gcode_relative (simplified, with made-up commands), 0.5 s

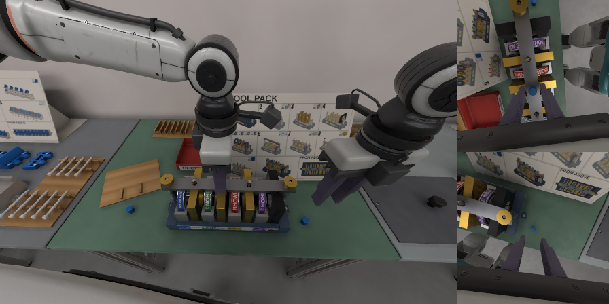R 353 -181 156, 0 0 -100, 28 -96 0, 36. L 356 67 155, 0 0 -100, -99 -14 0, 36. Base. Head 10 46. Camera 149 14 478, 69 12 -72, 17 -99 0

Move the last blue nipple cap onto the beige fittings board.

T2 G91 G1 X0.3 Y-0.1 Z-0.3 A0.1 B0.1 C0.0 S0.0
